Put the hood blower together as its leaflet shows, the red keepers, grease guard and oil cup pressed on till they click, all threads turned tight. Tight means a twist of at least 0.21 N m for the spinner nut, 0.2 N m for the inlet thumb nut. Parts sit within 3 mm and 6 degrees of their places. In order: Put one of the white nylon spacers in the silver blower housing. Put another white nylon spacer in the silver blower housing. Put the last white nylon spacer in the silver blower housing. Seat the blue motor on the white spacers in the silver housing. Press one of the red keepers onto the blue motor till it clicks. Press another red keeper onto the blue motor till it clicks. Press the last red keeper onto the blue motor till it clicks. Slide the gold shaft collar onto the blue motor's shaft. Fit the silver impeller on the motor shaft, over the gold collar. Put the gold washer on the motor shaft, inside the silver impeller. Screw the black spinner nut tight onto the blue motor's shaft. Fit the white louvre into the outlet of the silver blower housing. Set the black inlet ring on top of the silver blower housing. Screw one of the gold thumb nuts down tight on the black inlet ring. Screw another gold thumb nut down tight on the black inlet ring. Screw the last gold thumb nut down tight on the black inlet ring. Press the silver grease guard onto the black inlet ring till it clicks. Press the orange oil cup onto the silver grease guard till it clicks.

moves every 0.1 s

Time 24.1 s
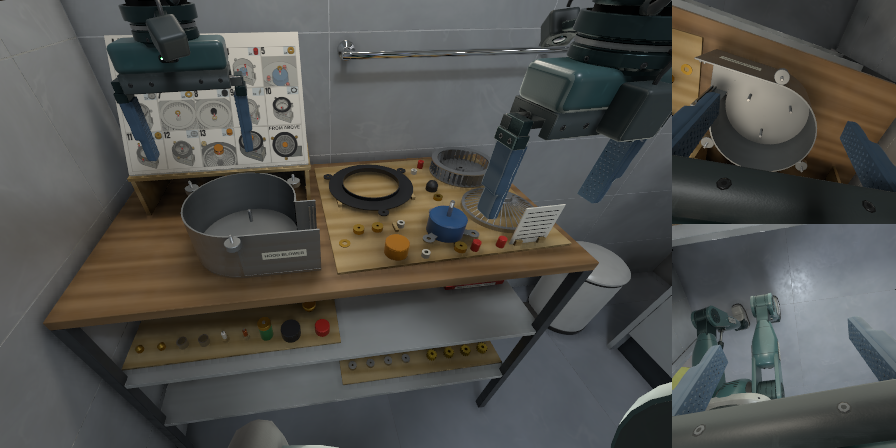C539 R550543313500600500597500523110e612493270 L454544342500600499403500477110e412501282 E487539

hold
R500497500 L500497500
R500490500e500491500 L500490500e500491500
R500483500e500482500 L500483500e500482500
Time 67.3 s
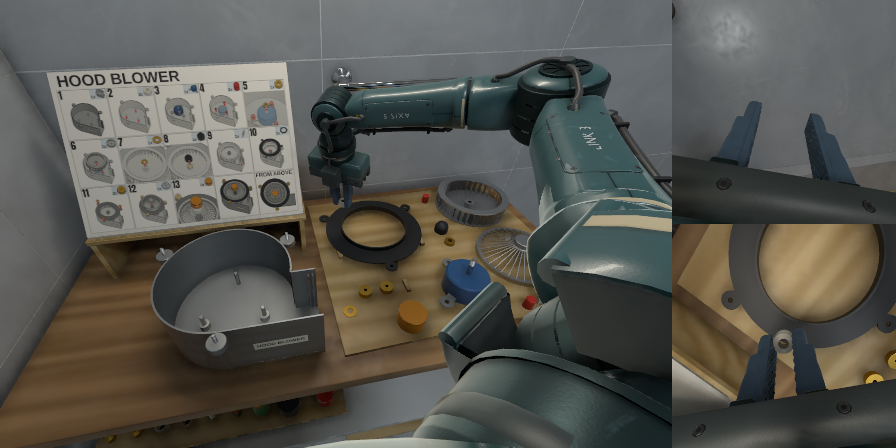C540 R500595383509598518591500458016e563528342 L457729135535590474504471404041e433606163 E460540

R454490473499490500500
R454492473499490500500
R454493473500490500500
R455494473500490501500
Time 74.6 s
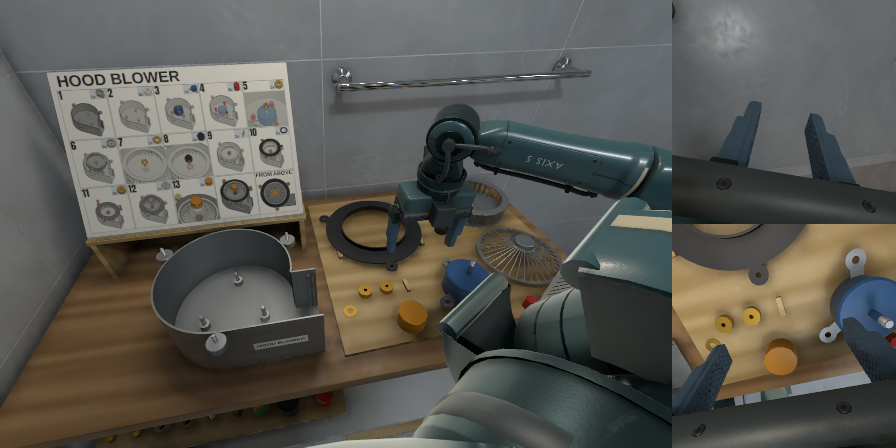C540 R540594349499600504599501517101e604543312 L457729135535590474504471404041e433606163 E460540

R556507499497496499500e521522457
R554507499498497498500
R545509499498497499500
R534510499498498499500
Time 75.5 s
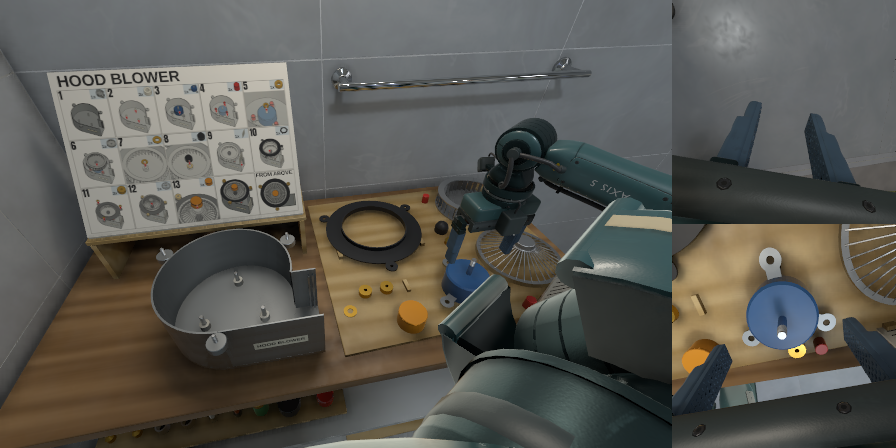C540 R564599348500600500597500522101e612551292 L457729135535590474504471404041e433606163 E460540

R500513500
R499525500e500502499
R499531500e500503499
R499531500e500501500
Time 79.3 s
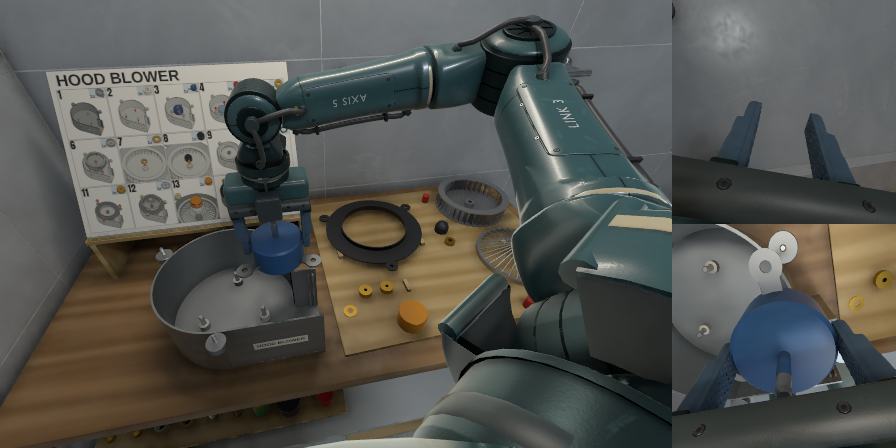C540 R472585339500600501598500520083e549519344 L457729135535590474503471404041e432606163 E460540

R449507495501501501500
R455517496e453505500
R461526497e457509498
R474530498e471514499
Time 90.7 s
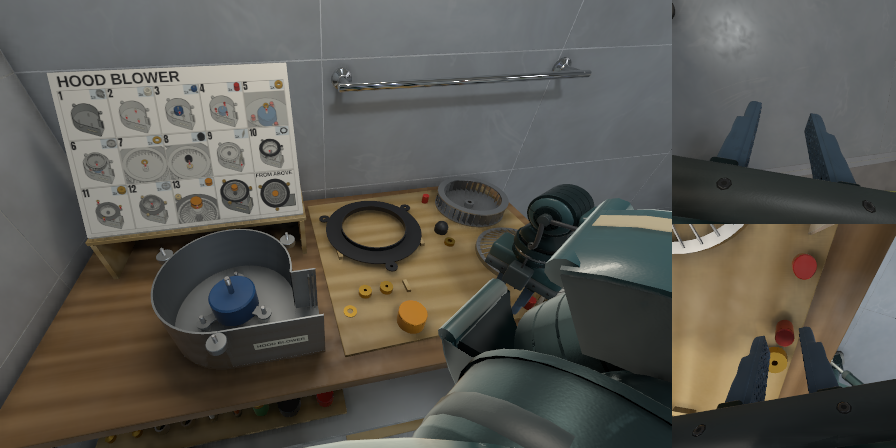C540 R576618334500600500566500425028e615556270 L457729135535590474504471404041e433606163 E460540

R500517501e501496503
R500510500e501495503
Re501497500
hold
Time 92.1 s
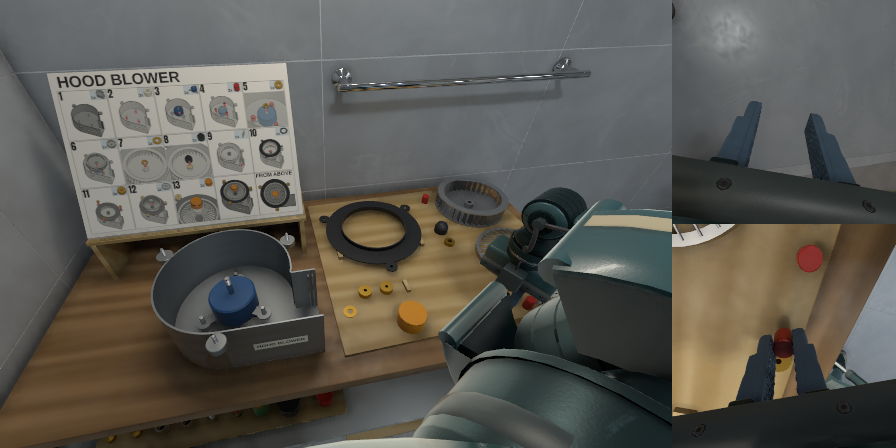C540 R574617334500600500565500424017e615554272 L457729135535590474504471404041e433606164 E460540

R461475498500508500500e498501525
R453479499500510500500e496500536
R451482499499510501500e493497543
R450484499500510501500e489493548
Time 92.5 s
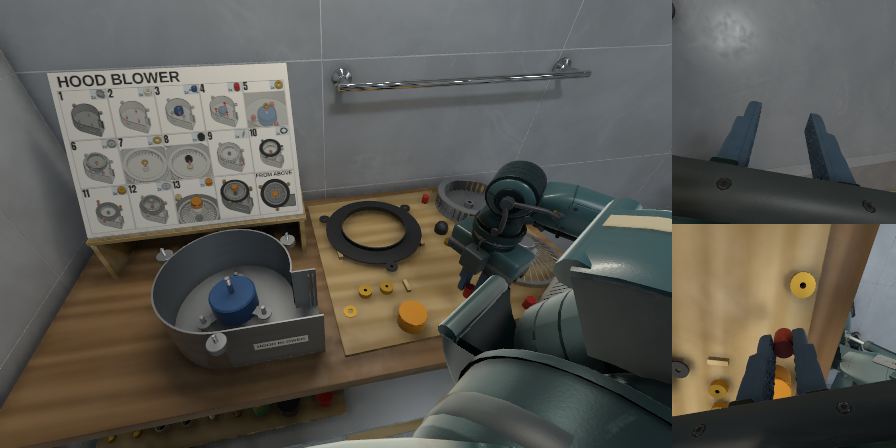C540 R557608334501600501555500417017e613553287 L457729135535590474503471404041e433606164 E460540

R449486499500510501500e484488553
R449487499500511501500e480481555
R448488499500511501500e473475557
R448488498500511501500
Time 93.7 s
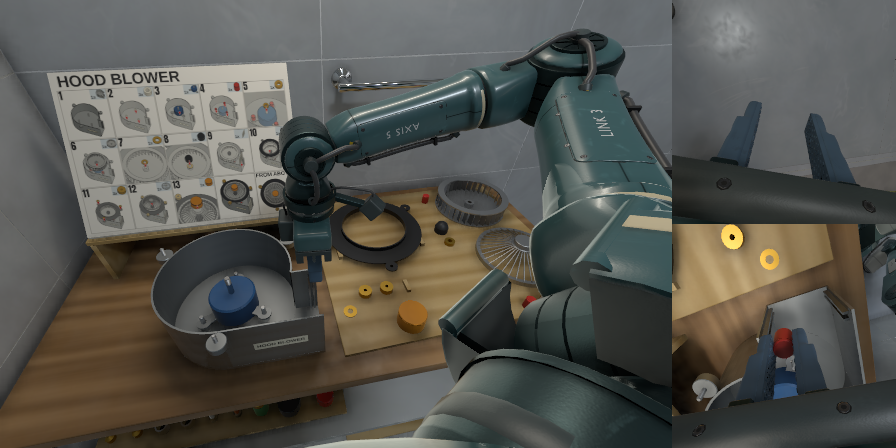C540 R487593332501600500508500400017e559521342 L457729135535590474504471404041e433606164 E460540

R449505498500510501500
R457517499500508501500
R468527500500507501500e465507504
R482533501e475509502
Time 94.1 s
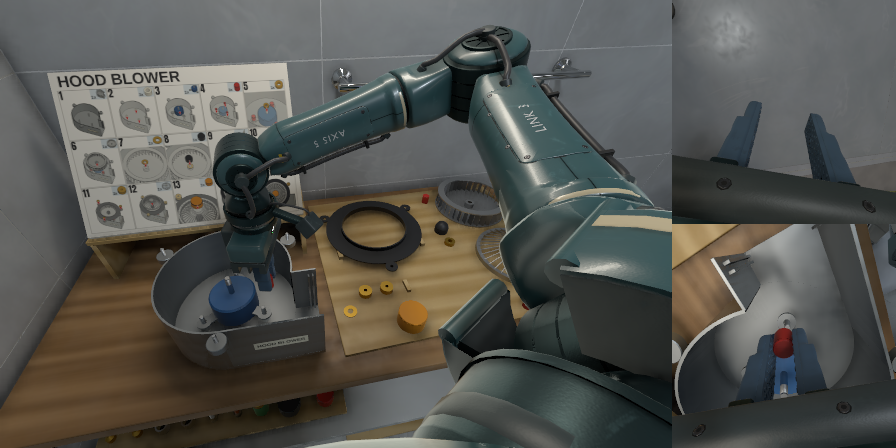C540 R469599331501600500495500400017e539521345 L457729135535590474504471404041e433606164 E460540

R492531501500502501500e487512502
R498520501
hold
hold
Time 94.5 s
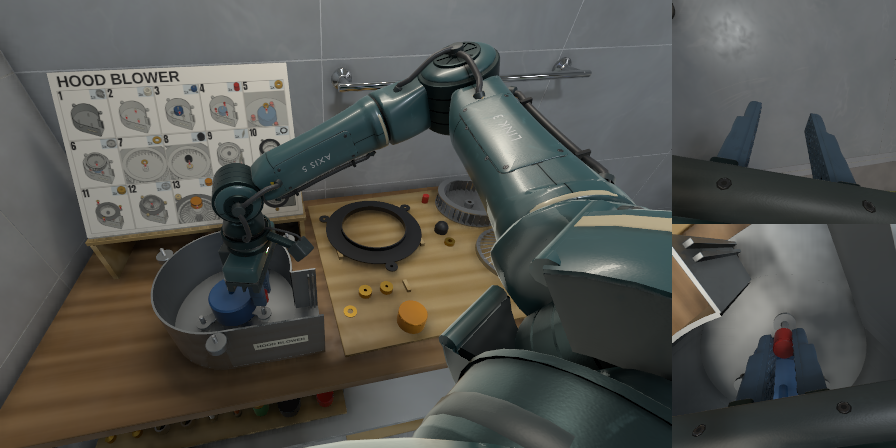C540 R467608331500600500493500400017e535525345 L457729135535590474504471404041e433606163 E460540

hold
hold
R500502500
R499503500
R498504500
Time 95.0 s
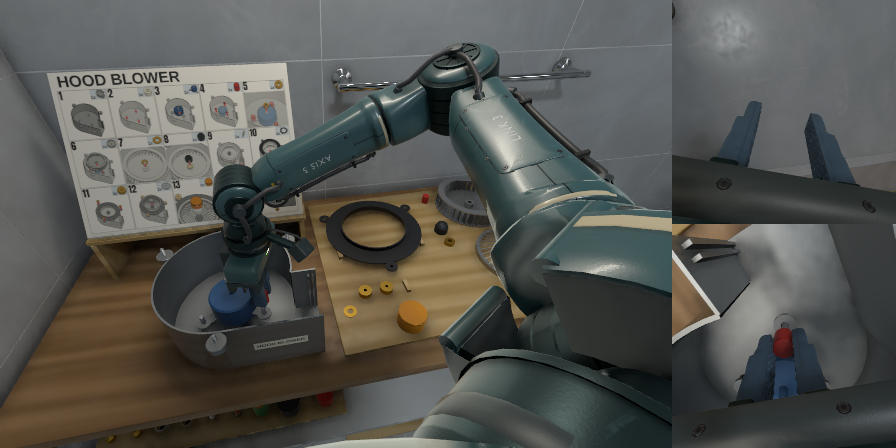C540 R467608331500600500493500400017e535525345 L457729135535590474504471404041e433606164 E460540

R498504500
R499504500
R499504500
R498504500
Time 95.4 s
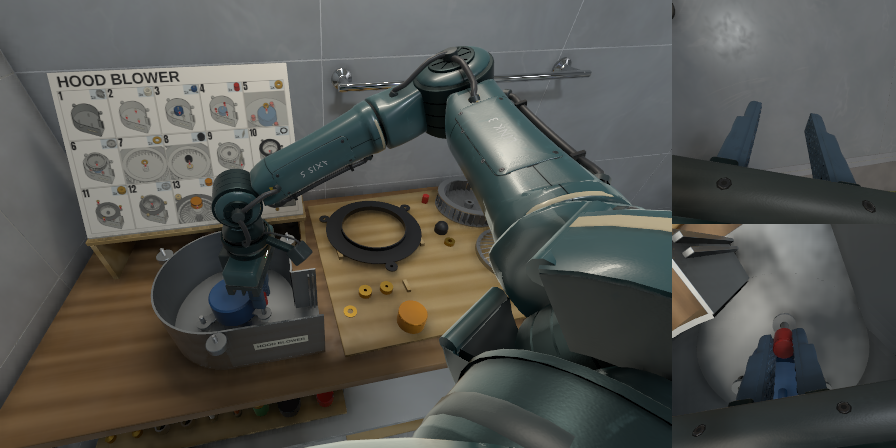C540 R466610331500600500493500400017e533526346 L457729135535590474504471404041e433606164 E460540

R498504500
R499505500
R500505500
R500505500
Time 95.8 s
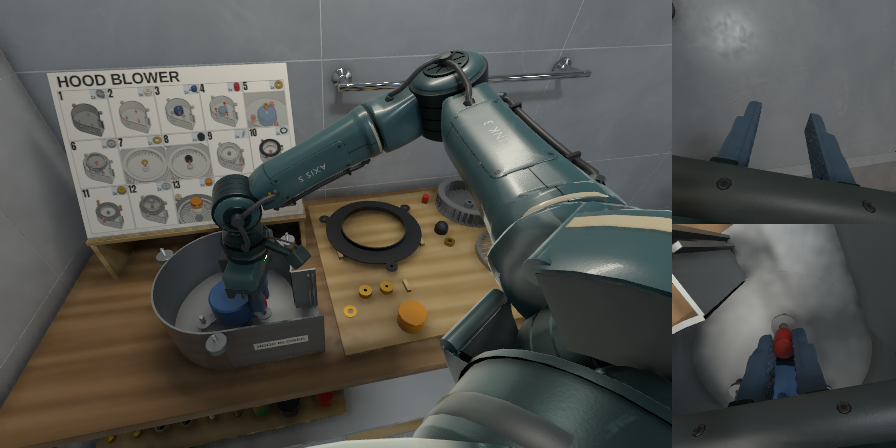C540 R465612331500600500493500400017e533527346 L457729135535590474504471404041e433606164 E460540

R500505500
R500506500
R500506500
R500505500
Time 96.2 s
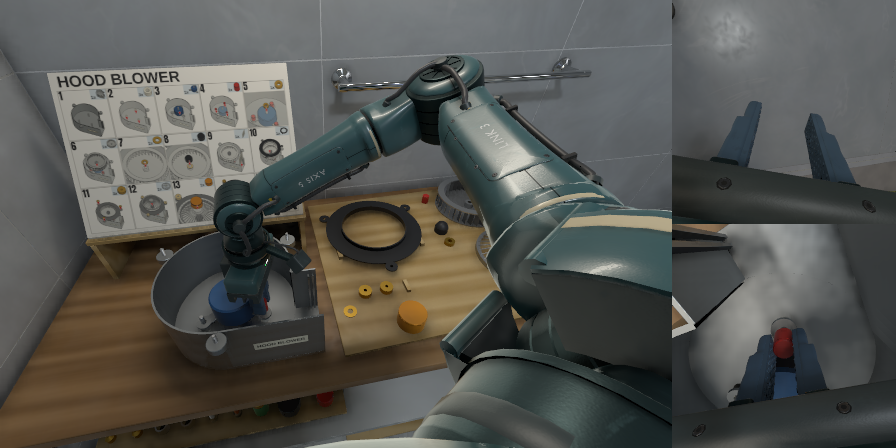C540 R465615331500600500493500400017e532528346 L457729135535590474504471404041e433606164 E460540

R500505500
R500505500
R500505500
R500503500
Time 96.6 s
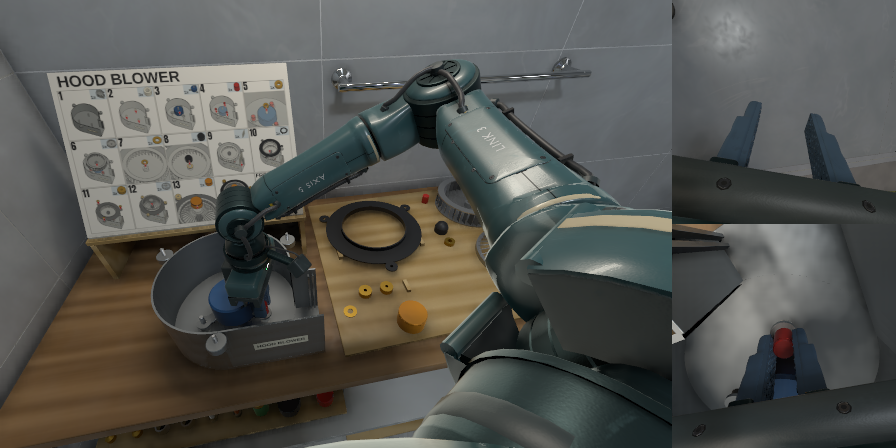C540 R465617331500600500493500400017e531529346 L457729135535590474504471404041e433606164 E460540

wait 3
R500502500
R500504500
R500505500
R500507500
R500508500
R500509500
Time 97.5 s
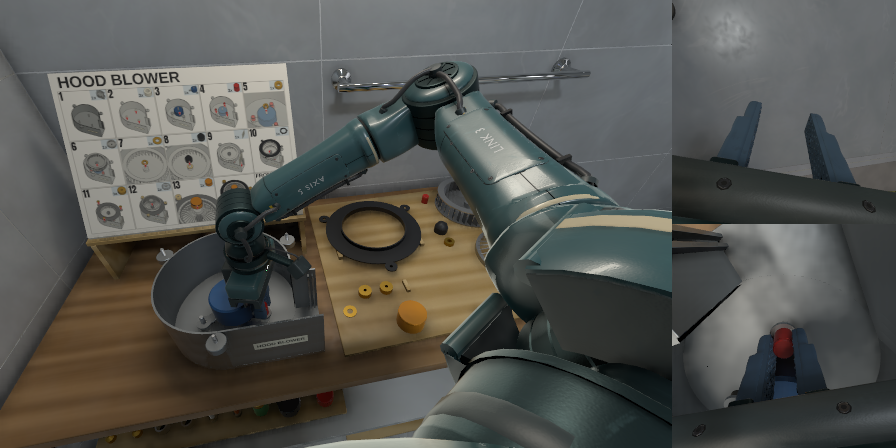C540 R465617332500600500493500400017e531530346 L457729135535590474504471404041e433606164 E460540

hold
hold
R500503500
R500498500
R500497500
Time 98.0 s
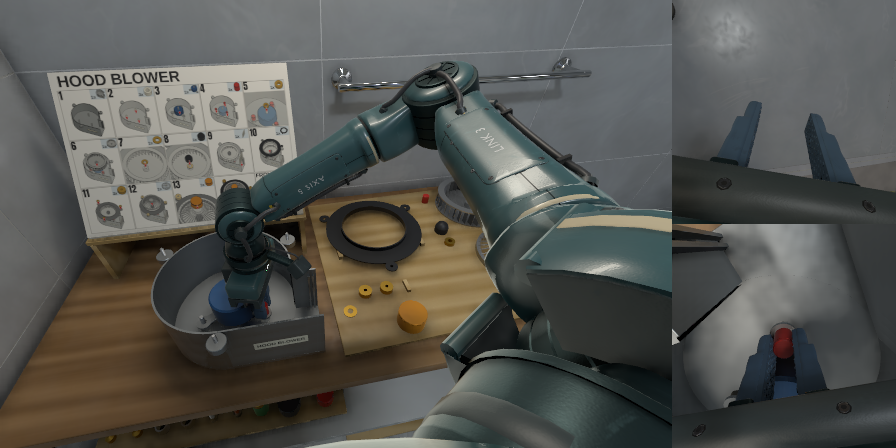C540 R466617331500600500493500400017e531530346 L457729135535590474504471404041e433606163 E460540

hold
hold
R500500500
hold
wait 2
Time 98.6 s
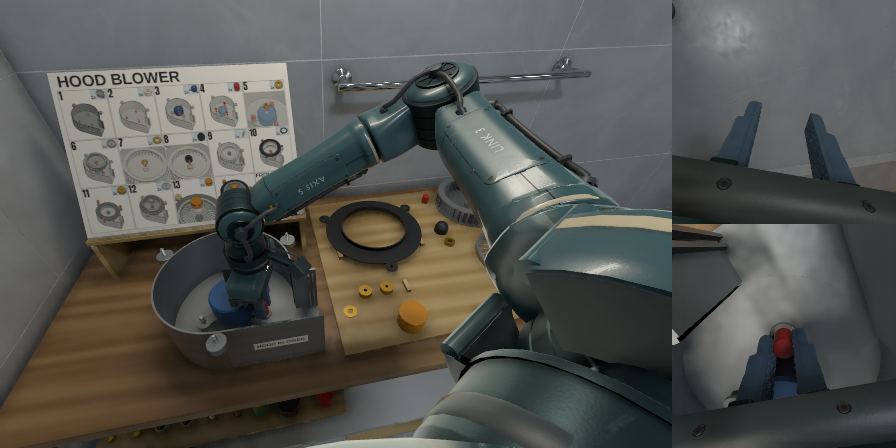C540 R465617331500600500493500400017e531530346 L457729135535590474504471404041e433606164 E460540

R500499500500500500510
R500498500500500500509
R500498500
hold
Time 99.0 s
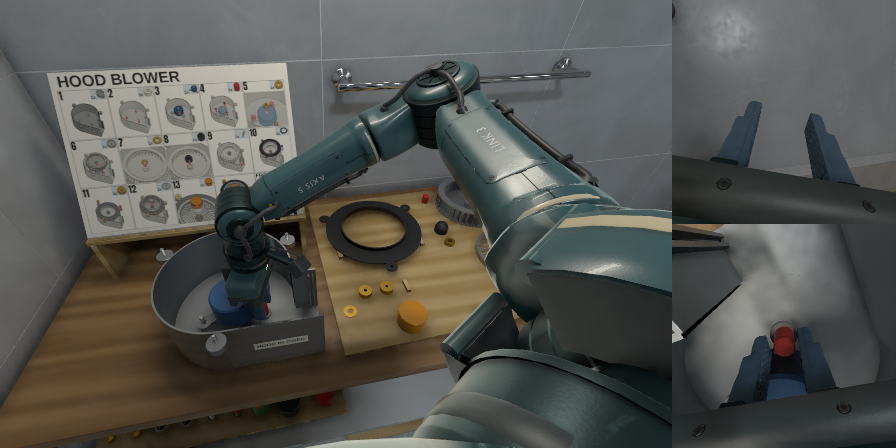C540 R465617331500600500493500400026e531529346 L457729135535590474504471404041e433606164 E460540

hold
hold
R501485500
R504470500
R510459500
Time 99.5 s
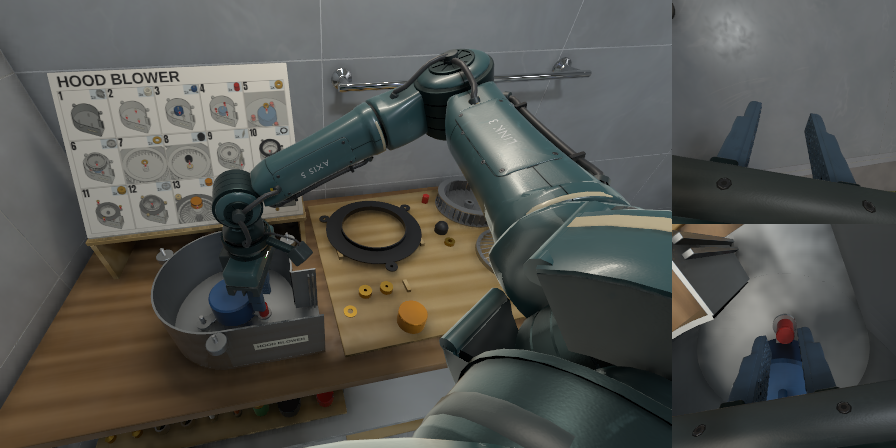C540 R467608331500600500493500400026e534526346 L457729135535590474504471404041e433606164 E460540

R517455501
R530460502500500498500
R541469503
R549481503500500497500e548494491
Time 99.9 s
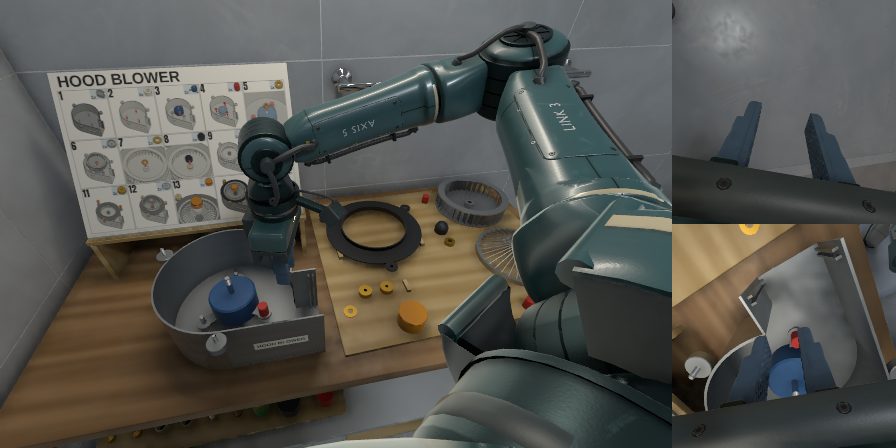C540 R481592332501600500493500400026e549520344 L457729135535590474504471404041e433606164 E460540

R553490503500500497500
R555497503499500497500
R556501503499500496500
R555504503500500496500
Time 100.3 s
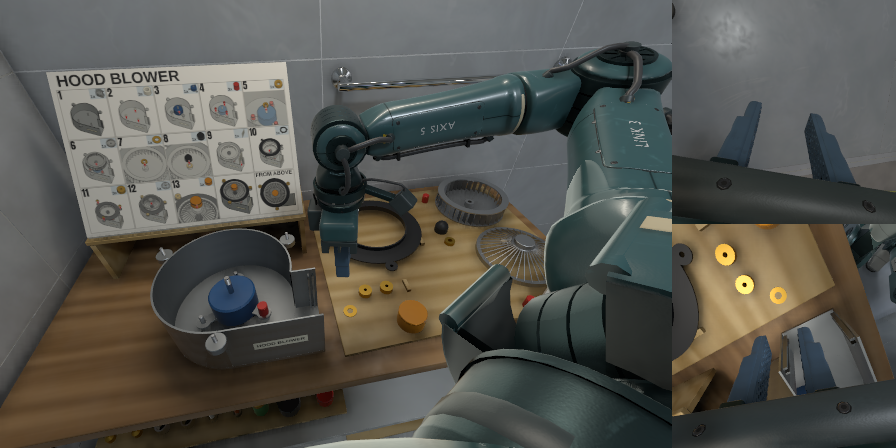C540 R502590333505600500493500400026e573524338 L457729135535590474504471404041e432606163 E460540

R555505503500500497500
R555506503500500497500
R555507503500500496503
R555508503500500496500
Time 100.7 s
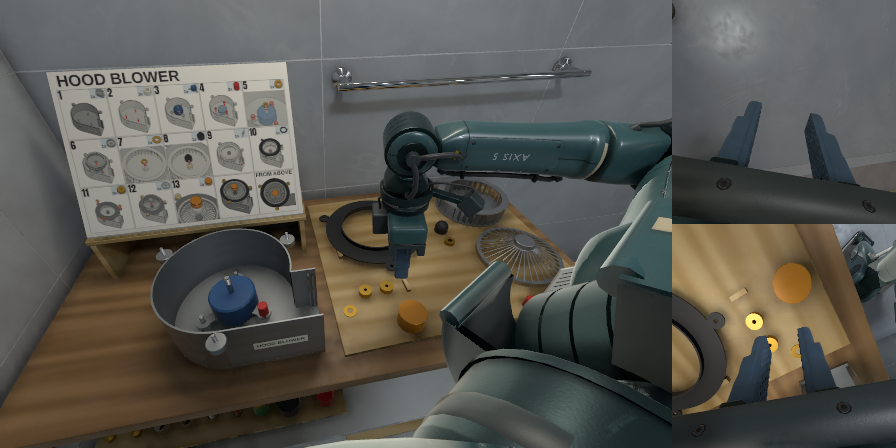C540 R528593334509600499494500400029e594537324 L457729135535590474504471404041e432606163 E460540

R556508503500500497500
R556508503500500497500e531526450
R556509503500500496500e526512451
R555509503500500496500e522499453
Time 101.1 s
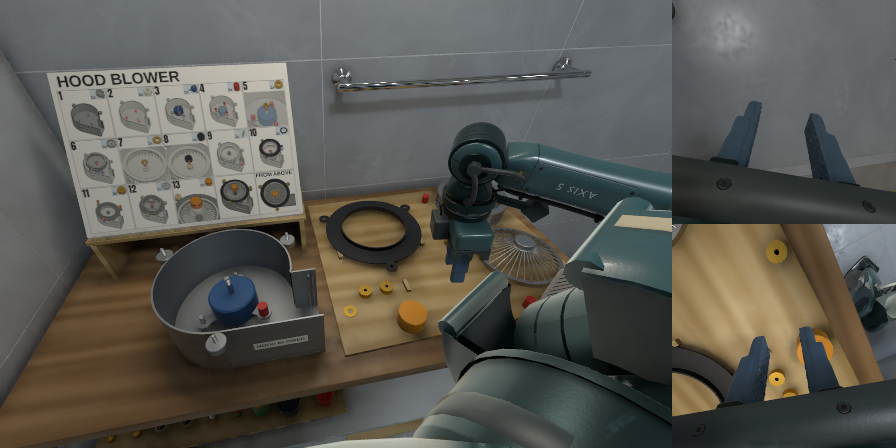C540 R551596336512599499494500400029e609548302 L457729135535590474504471404041e433606163 E460540

R555509503500500496500e518491455
R555509504500500496500e514492458
R555509503500500497500e510497459
R554511503500500497500e506499465
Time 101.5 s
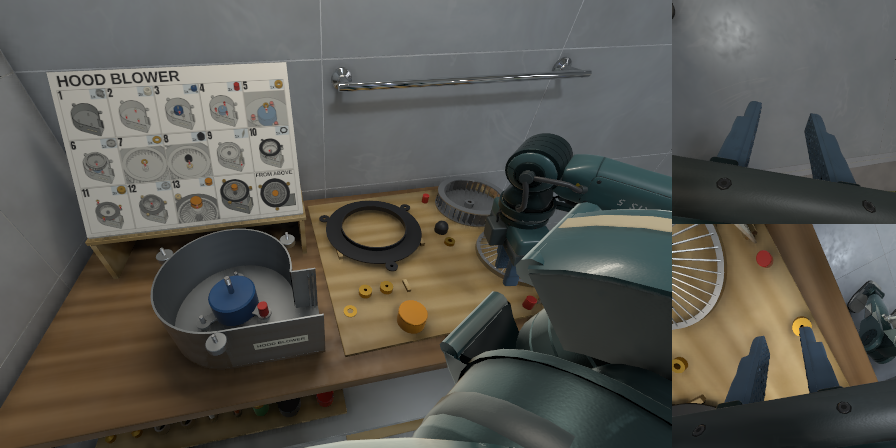C540 R575600337516599499494500400029e615546283 L457729135535590474504471404041e433606163 E460540

R552512503500500497500e504499470
R542515502500500497500e502499479
R530515501e501499486
R515509501e500500494
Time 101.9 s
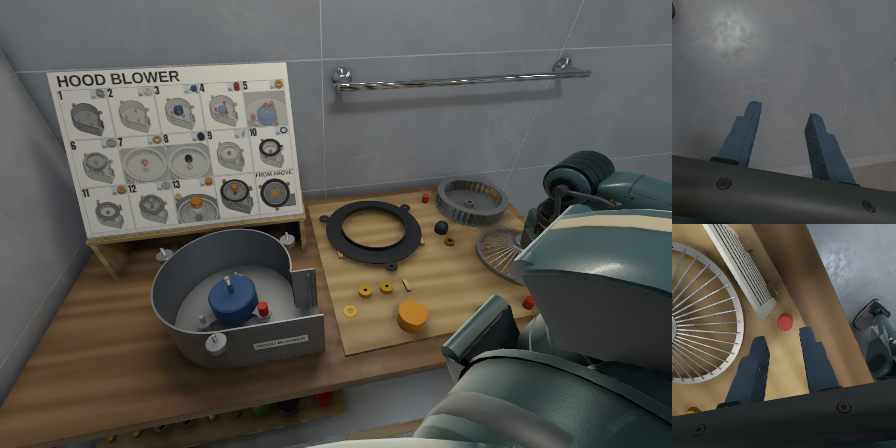C540 R590606338519598499494500400029e616545273 L457729135535590474504471404041e433606163 E460540

R505503500
hold
hold
R500509500
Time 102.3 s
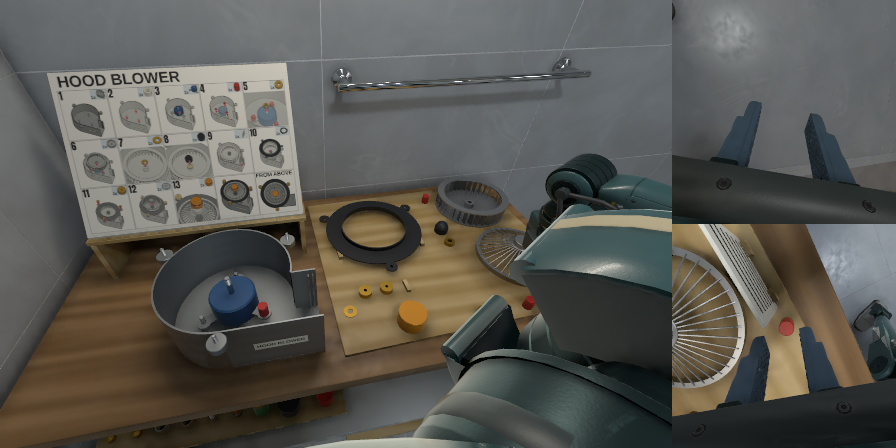C540 R592607338519598499494500400029e616545272 L457729135535590474504471404041e433606164 E460540

R500519500
R500525500
R500526499e499504504
R500523500e499506504
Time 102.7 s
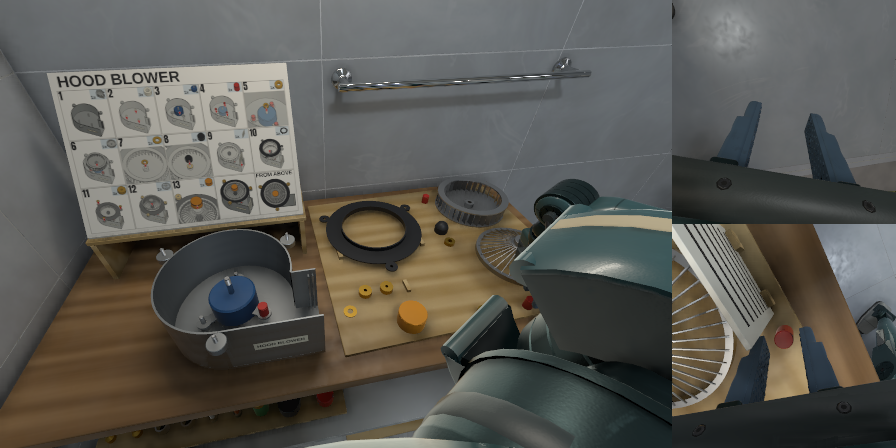C540 R592618337519598499494500400029e616546274 L457729135535590474504471404041e433606164 E460540

R500518501e499505504
R500510500
hold
hold
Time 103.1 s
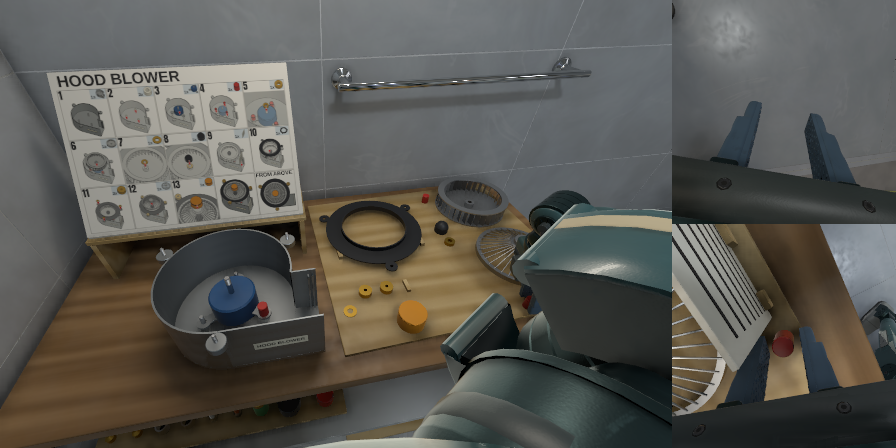C540 R592622337519598499494500400029e616547275 L457729135535590474504471404041e433606163 E460540

R500499500500500499479
hold
hold
hold
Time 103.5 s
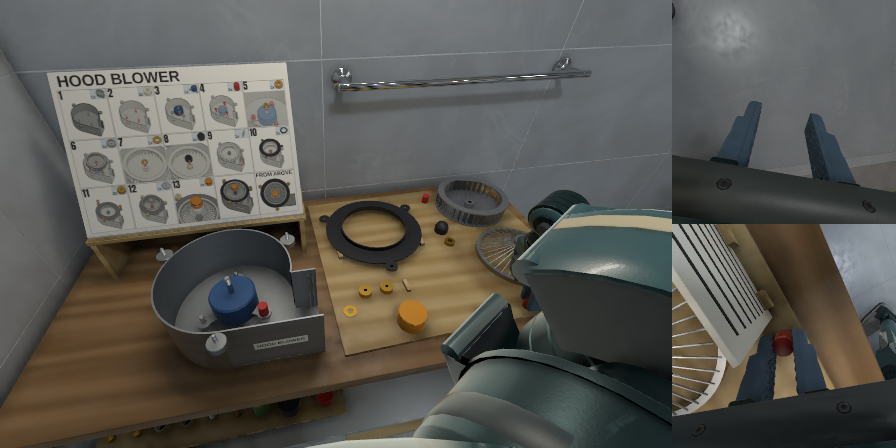C540 R592621337520598499494500400016e616547275 L457729135535590474504471404041e433606163 E460540

hold
hold
R491491499500504501500
R481482498500509501500
R466480497500515500500
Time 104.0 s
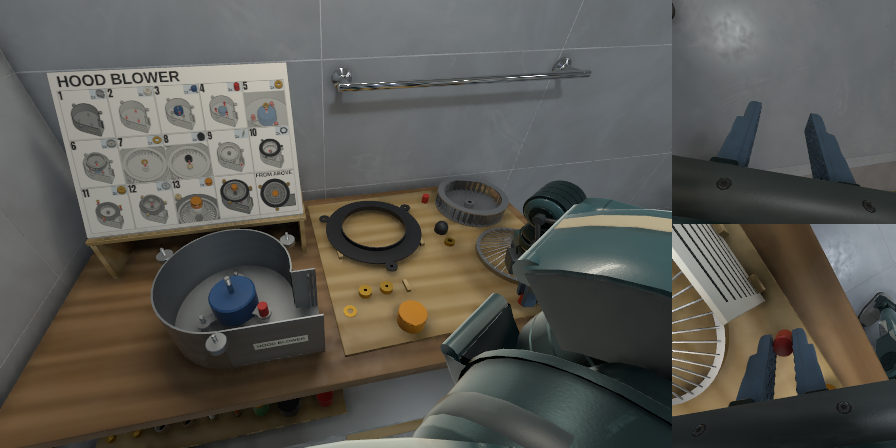C540 R586616337519598497484500401016e616547276 L457729135535590474504471404041e433606163 E460540

R453484496500520500500e495505529
R447488495499523500500e492506538
R447490495499524500500e490504541
R446491495500524500500
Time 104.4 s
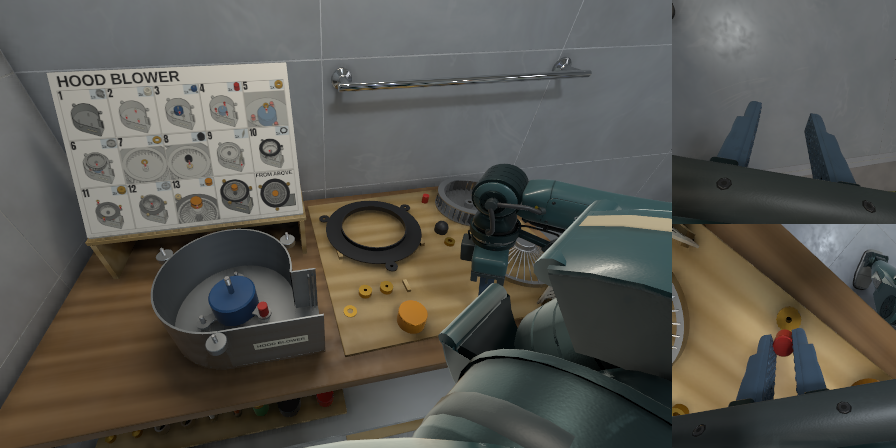C540 R563611335518598491452500412016e613548291 L457729135535590474504471404041e433606163 E460540

R445492495500525501500
R445493495500525501500
R444493496500525501500
R444494496499525501500
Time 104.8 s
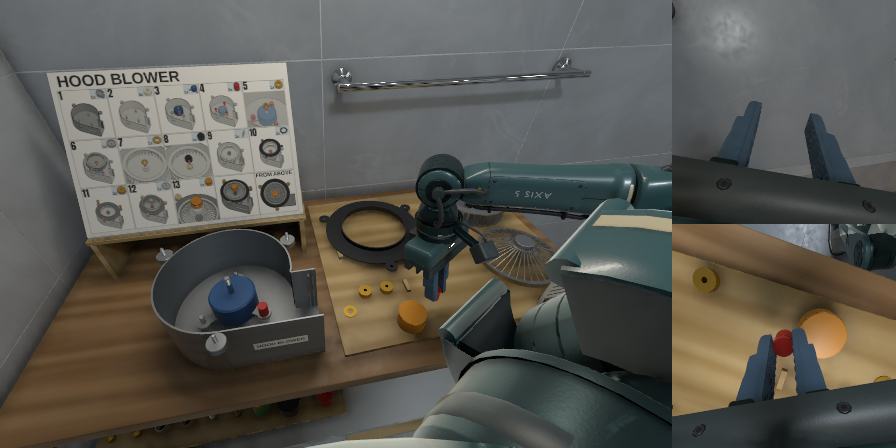C540 R539608333514598485423501436016e603543313 L457729135535590474504471404041e433606163 E460540

R443495495499525501500
R444495495500525501500
R444495495500524501500
R444495496500524501500e456481532
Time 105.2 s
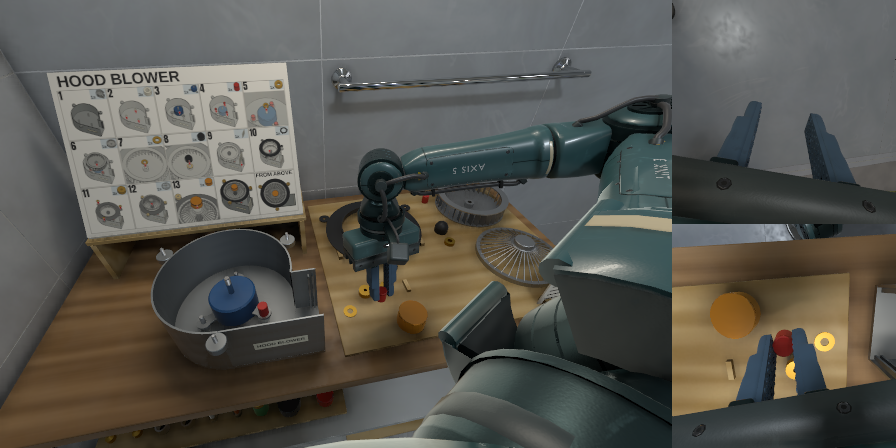C540 R515605330508598481406501467016e586535331 L457729135535590474503471404041e433606163 E460540

R443495497500525501500e454481528
R443495497500525501500e454485523
R443497496500525501500e454488519
R443497496500525501500 Le501500500
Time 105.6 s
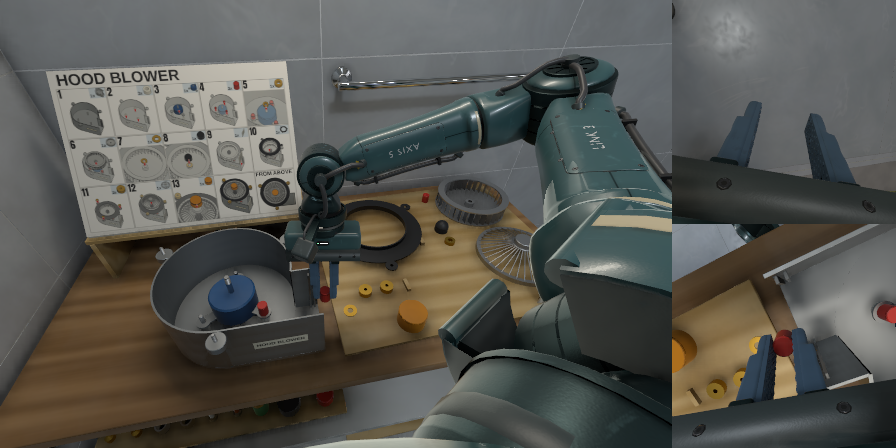C540 R491603329501598480400501504016e565527342 L457729135535590474503471404041e432605163 E460540

R443497496499525501500
R443497497499525502500
R443498497500525502500
R443499497500525501500
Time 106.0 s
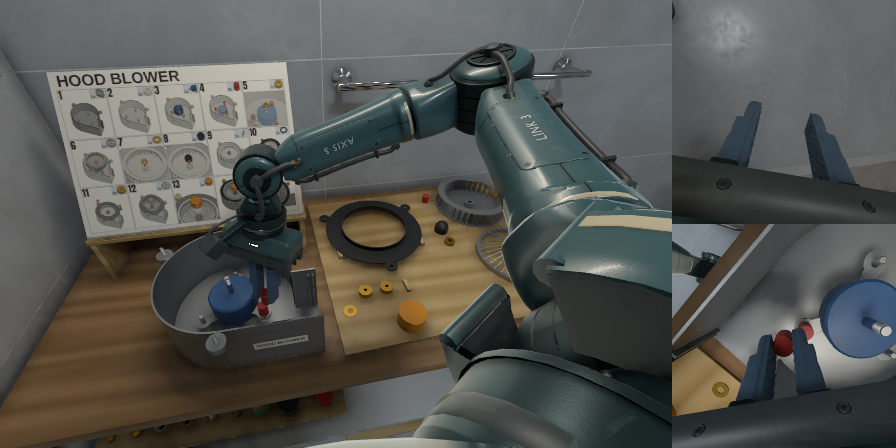C540 R467602327493598481408501540016e544525345 L457729135535590474504471404041e433606163 E460540

R444500497500525501500
R444502497500524501500
R446504497500523501500
R458510498500519501500
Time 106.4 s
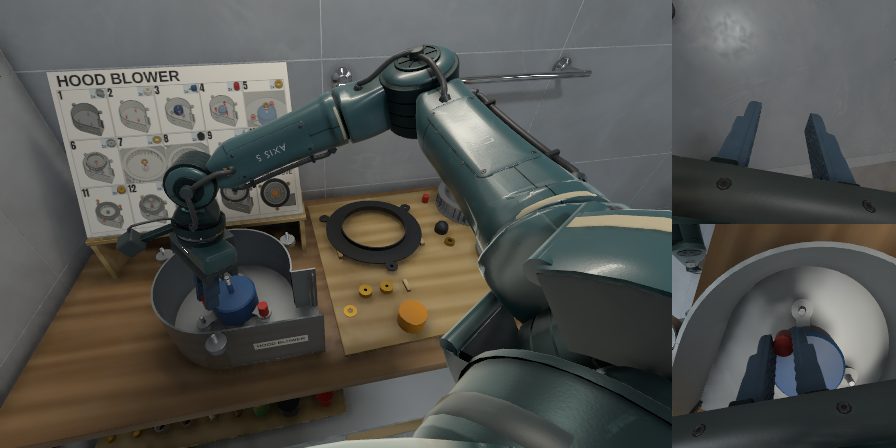C540 R446603326487598485425501566016e523525344 L457729135535590474504471404041e433606163 E460540

R471514500500513501500
R485510501500507501500
hold
hold
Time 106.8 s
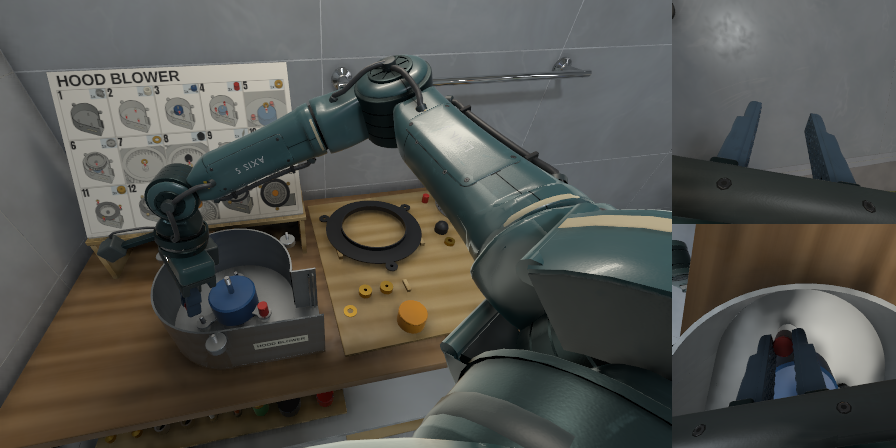C540 R438607325485598486434500575016e516527342 L457729135535590474504471404041e433606163 E460540

hold
R500501501
R501502501
R502504501
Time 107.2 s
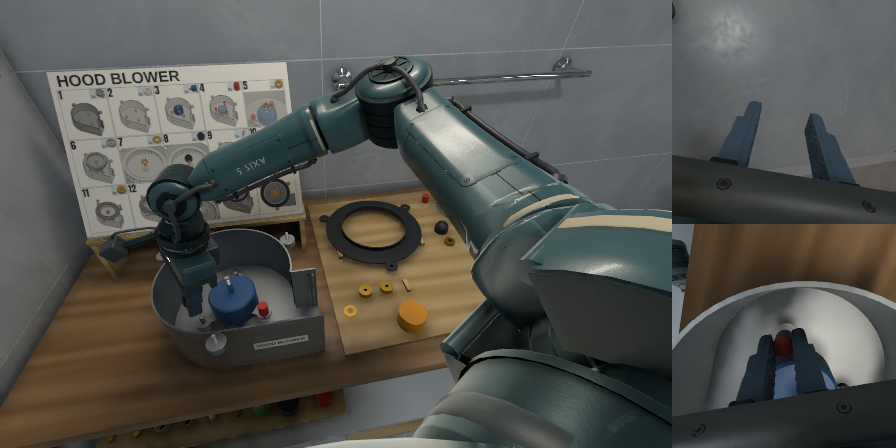C540 R438608326484598486434500575016e516528342 L457729135535590474504471404041e433606163 E460540

R502505501
R502506502
R502506502
R502506502
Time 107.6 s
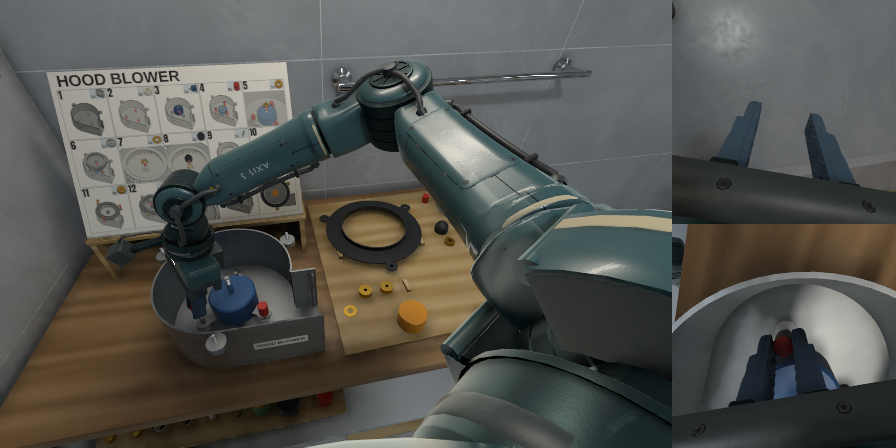C540 R439610326484598486434500575016e517529343 L457729135535590474504471404041e433606163 E460540

R501505501
R500505500
R500505500
R500505500
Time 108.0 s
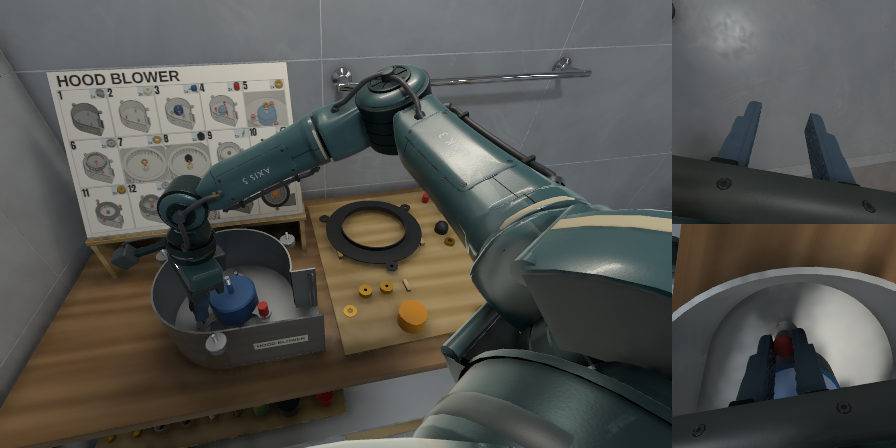C540 R439612326484598486434500575016e516530343 L457729135535590474504471404041e433606163 E460540

R500505500
R500507500
R500507500
R500506500
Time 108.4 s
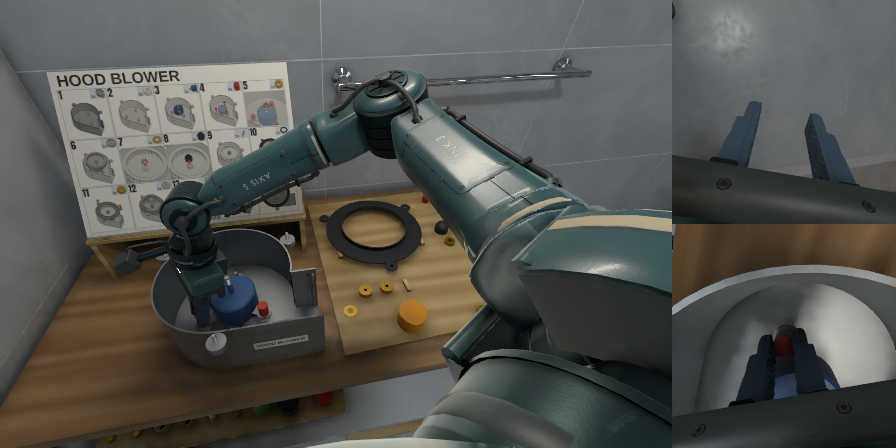C540 R439615326484598486434500575016e516531343 L457729135535590474504471404041e433606163 E460540

R500505500
R500505501
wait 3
R500502500
R500504500
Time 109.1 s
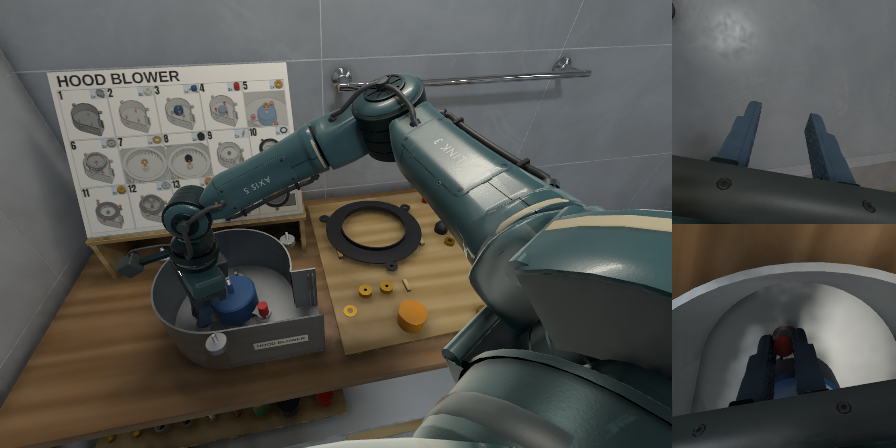C540 R439616326484598486434500575016e515532343 L457729135535590474504471404041e432606163 E460540

R500505500
R500507500
R500508500
R500509500
hold
R500509501
hold
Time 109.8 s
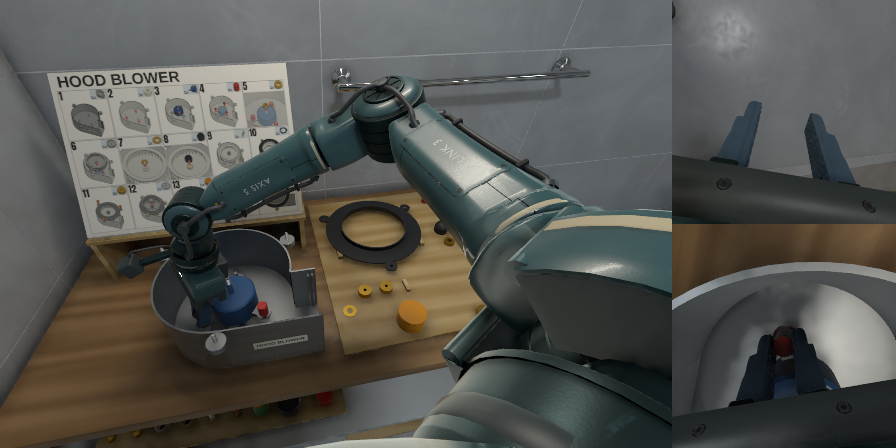C540 R439617327484598486434500575016e515533343 L456729135535590474504471404041e432606164 E460540

hold
R500503501
R500499501
R500498501
hold
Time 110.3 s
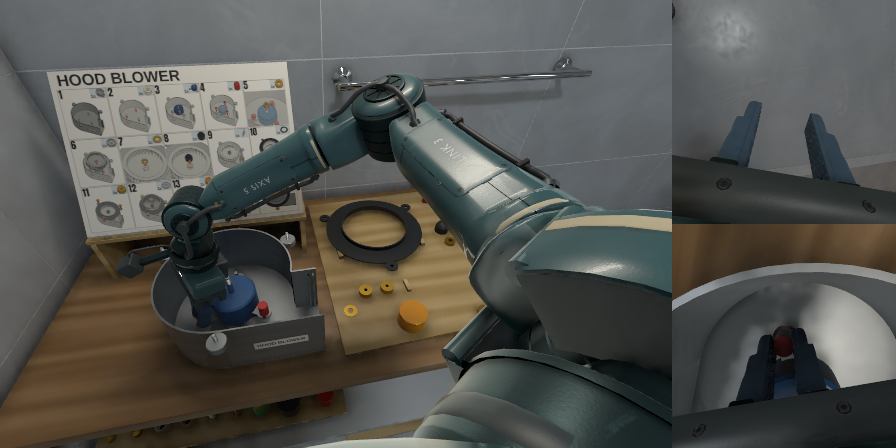C540 R439617326485598486434500575016e516532343 L457729135535590474504471404041e433606163 E460540

hold
R500500500
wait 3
R500499500500500500510
R500498501
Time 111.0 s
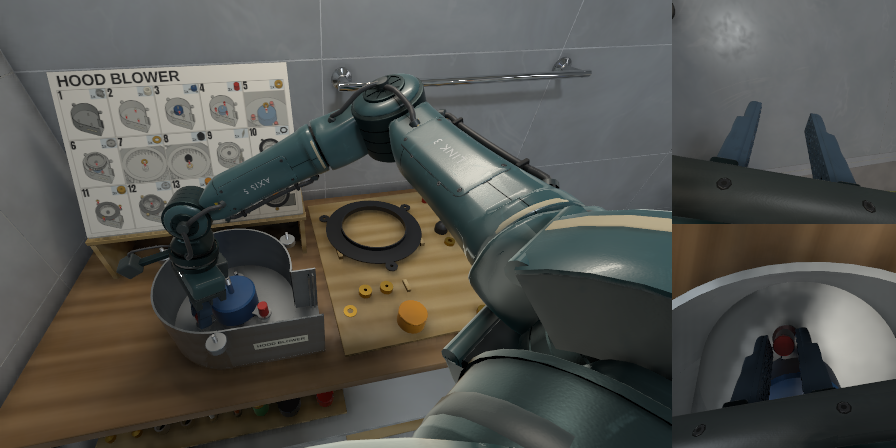C540 R439616326485598486434500575026e515532343 L457729135535590474504471404041e432606163 E460540

R500498501
hold
hold
hold
R502485501
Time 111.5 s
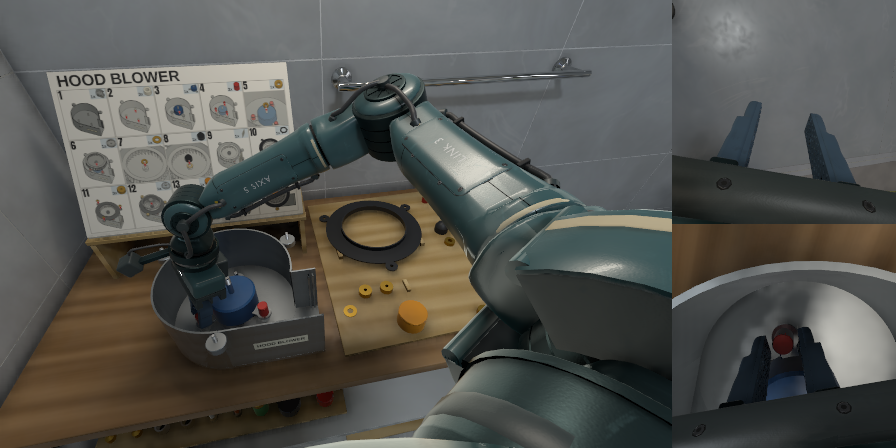C540 R439616326485598486434500575026e516532343 L457729135535590474504471404041e433606163 E460540

R505470503501500499500
R512461509
R520459516502500498500
R529463523502500497500
